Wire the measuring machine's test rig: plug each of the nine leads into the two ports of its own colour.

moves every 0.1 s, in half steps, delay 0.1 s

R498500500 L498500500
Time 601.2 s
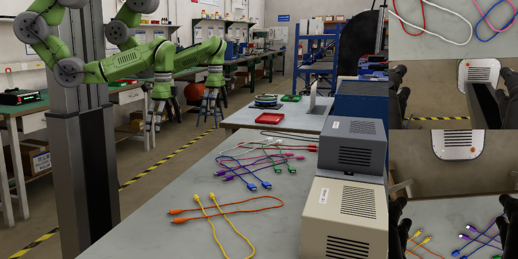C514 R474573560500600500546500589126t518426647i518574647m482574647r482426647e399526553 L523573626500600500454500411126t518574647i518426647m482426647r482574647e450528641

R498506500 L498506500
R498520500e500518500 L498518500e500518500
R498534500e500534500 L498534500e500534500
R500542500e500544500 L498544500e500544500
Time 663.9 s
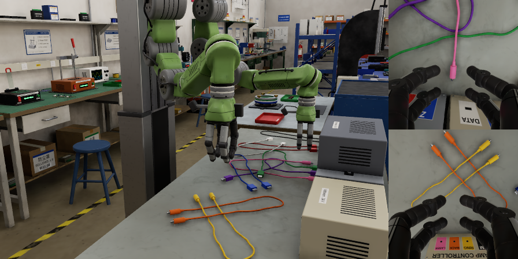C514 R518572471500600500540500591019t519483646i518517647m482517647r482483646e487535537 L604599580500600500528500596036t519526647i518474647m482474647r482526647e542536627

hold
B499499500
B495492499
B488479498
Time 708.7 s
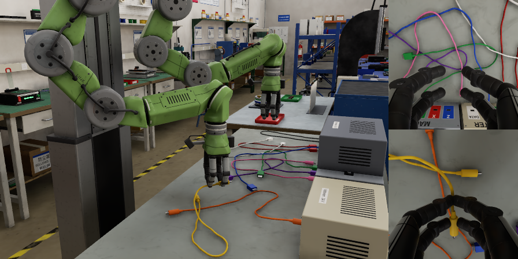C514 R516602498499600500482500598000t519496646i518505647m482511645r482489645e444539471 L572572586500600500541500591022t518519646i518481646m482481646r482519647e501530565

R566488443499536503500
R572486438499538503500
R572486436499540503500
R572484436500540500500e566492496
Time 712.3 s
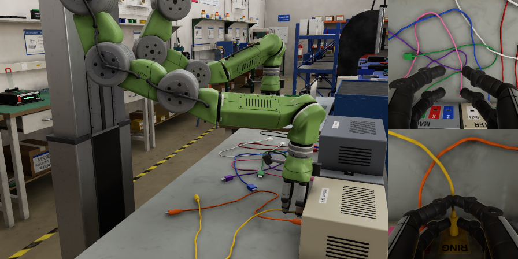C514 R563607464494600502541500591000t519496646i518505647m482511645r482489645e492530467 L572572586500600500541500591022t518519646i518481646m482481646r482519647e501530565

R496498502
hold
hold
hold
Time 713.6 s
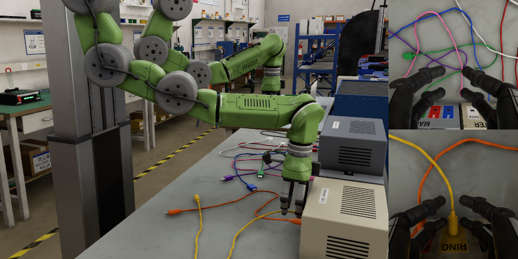C514 R563607465495600502542500591020t518482646i518517646m482517647r482483647e490531467 L572572586500600500541500591022t518519646i518481646m482481646r482519647e501530565

R485428496i500499500m500499500r500501500
R477418484t500501500
R456434457
R434460429
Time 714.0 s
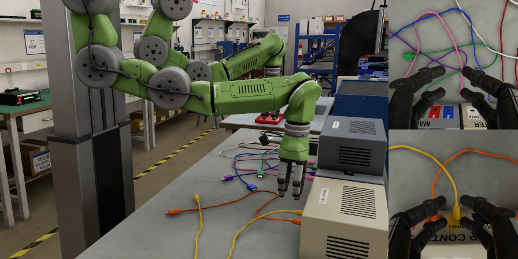C514 R560592463497600502541500591018t518483647i518517647m482517647r482483647e486528467 L572572586500600500541500591022t518519646i518481646m482481646r482519647e501530565

R422478413500500500500
R422480408
R421482411498500501500
R421480411
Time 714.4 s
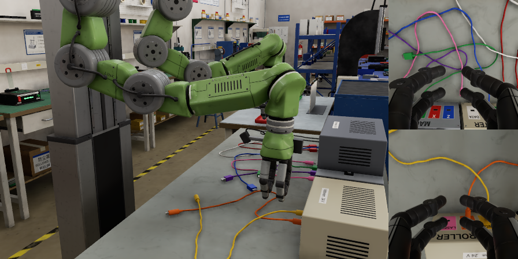C514 R547587448498600502542499591018t518483647i518517647m482517647r482483647e473529463 L572572586500600500542500591022t518519646i518481646m482481646r482519647e501530565

R422480413498500501500
R422480413
R421482411
R421482411498500501500
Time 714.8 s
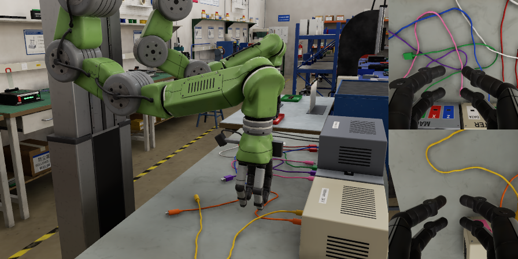C514 R530583428498600501542499591018t518483647i518517647m482517647r482483647e463529460 L572572586500600500541500591022t518519646i518481646m482481646r482519647e501530565

R422482413
R420480414498500501500
R420480414
R417480417498500501500
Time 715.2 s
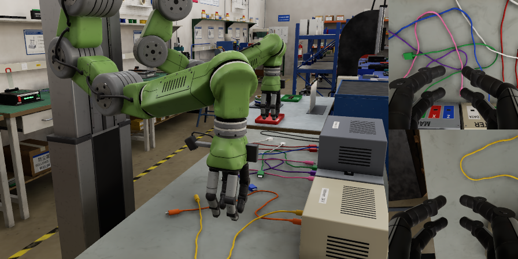C514 R514579410499600501541500591018t518483647i518517647m482517647r482483647e457529458 L572572586500600500541500591022t518519646i518481646m482481646r482519647e501530565

R412480424497500499500
R404480432
R400480441
R400480447
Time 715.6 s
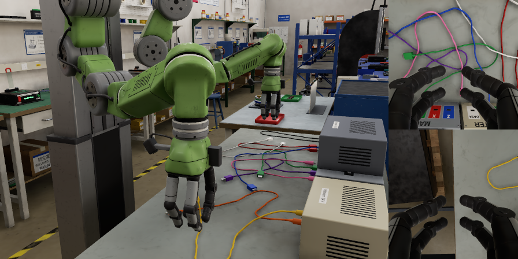C514 R499575396500600501541500591018t518483647i518517647m482517647r482483647e453529456 L572572586500600500542500591022t518519646i518481646m482481646r482519647e501530565

R416484457498500501500
R436488468
R464494484
R486498493
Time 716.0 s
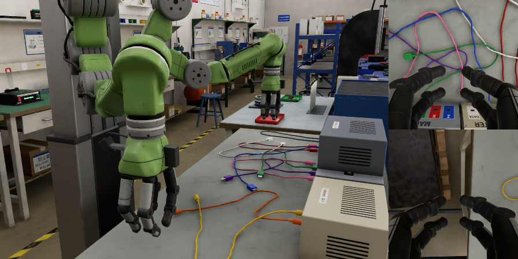C514 R481572386500600500542500591018t518483647i518517647m482517647r482483647e449528454 L572572586500600500541500591022t518519646i518481646m482481646r482519647e501530565

hold
hold
hold
hold
B499502500
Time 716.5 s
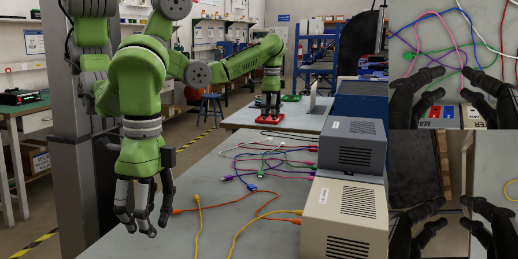C514 R480572386500600500541500591018t518483647i518517647m482517647r482483647e449528454 L572572586500600500542500591022t518519646i518481646m482481646r482519647e501530565

B498510500
R499498503 B495521500
B492532500
B490542500
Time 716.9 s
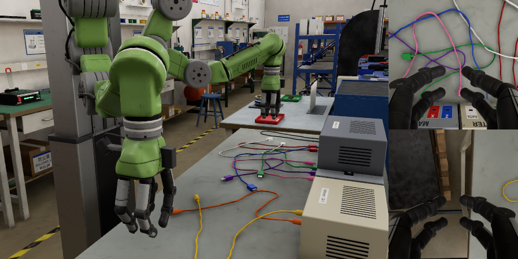C514 R481573388500600500542500591018t518483647i518517647m482517647r482483647e450528458 L573571588500600501542499591022t518519646i518481646m482481646r482519647e502530569

B488550500
B487556500
B486560500
B485563500
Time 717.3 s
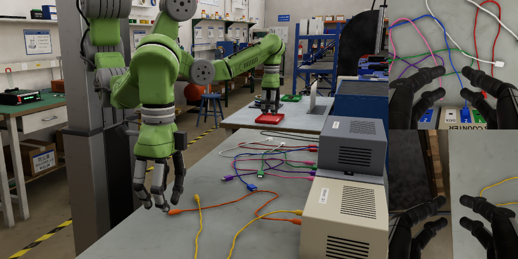C514 R485572410500600500541501591018t518483647i518517647m482517647r482483647e454528478 L577572610500600500541500591022t518519646i518481646m482481646r482519647e506530589

B485562500
B486560500
B487555500
B488549500
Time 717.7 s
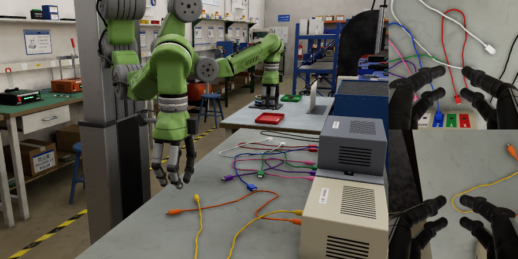C514 R490572436500600500542501591018t518483647i518517647m482517647r482483647e459528503 L582572635500600500542500591022t518519646i518481646m482481646r482519647e511530614

B490541500
B493532500
B495521500
hold
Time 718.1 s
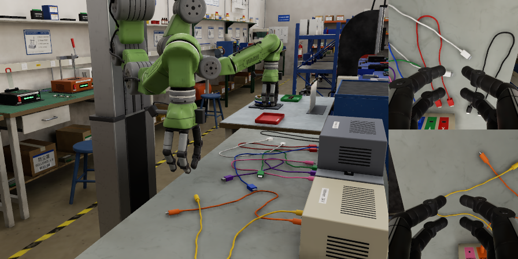C514 R494571454500600499541501591018t518483647i518517647m482517647r482483647e463528521 L586572654500600499542501591022t518519646i518481646m482481646r482519647e515530632

hold
hold
hold
hold
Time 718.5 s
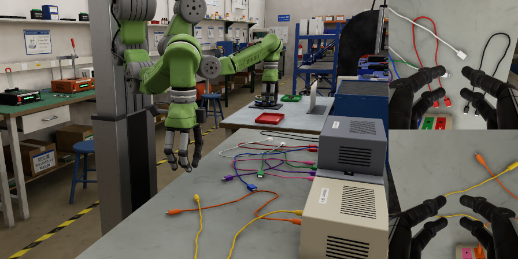C514 R494572455500600500542500591018t518483647i518517647m482517647r482483647e463528523 L586572655500600500542500591022t518519646i518481646m482481646r482519647e515530634

hold
L506510480t500501500i500498500m500499500r500502500
L513518448
L519528418
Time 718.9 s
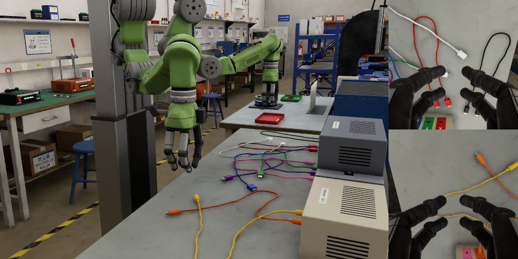C514 R494572456500600500541501591018t518483647i518517647m482517647r482483647e463528523 L587572654500600500541500591022t518519646i518481646m482481646r482519647e515530634

L523530403t500501500
L525534398500498500500
L526534400
L526536400
